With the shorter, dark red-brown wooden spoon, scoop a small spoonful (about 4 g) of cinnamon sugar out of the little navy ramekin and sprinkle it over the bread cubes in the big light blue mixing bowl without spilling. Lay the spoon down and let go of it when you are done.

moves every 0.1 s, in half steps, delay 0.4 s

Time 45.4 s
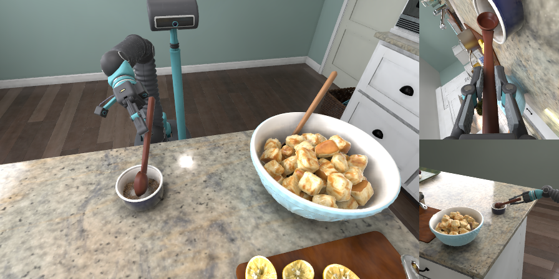C541 R460592363546537420522583551016e427594502

R498498439
R498498435
R499498433
R497498432
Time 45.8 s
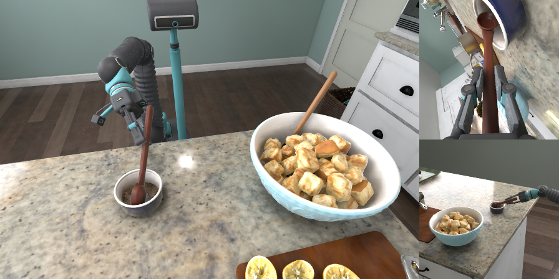C541 R460593354546538420522583552016e428593495

R497498432
R498498430
R499498428
R499498428
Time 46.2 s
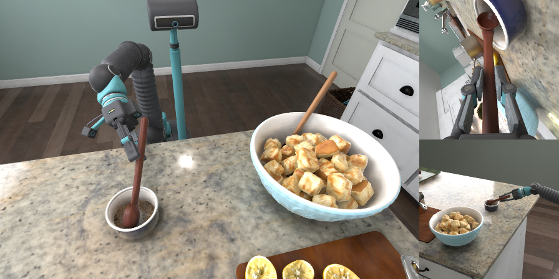C541 R460592341546538420522583552016e429593481

R499498428
R497498428
R498500426
R499500428
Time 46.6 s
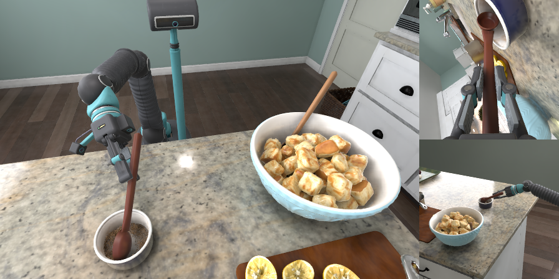C541 R459592326546538420522583552016e429594466

R498498435
R498498444
R500500460
R499500475
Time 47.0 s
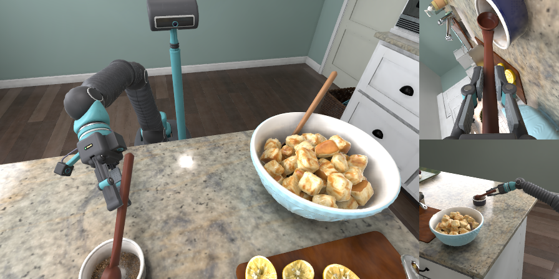C541 R459592310546538420522583552016e429599449

hold
R499498497
hold
hold
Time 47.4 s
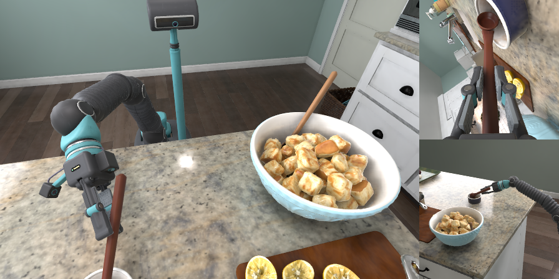C541 R459592298546538420522583552016e430605434

hold
hold
hold
hold
